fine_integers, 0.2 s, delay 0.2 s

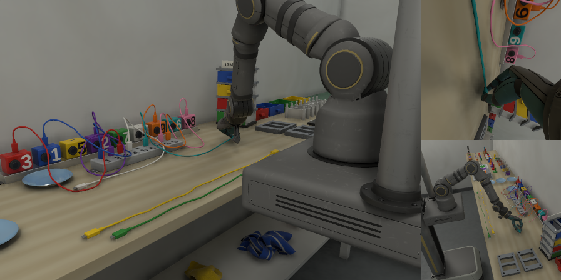R 531 -285 18, 4 -76 -65, 100 4 1, 3, tips 12 28 105, 13 51 106, 5 36 62. Base. Camera -162 674 326, 62 -74 -26, -77 -64 0
53085,-28476,1790,16729,17304,-7549,251,1239,2825,10495,1301,5052,10593,484,3620,6213,0,0,0

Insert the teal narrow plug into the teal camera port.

52830,-27114,9434,20683,15179,-4113,0,1348,3479,10208,1407,4613,10358,488,3638,5750,-4,-9,0
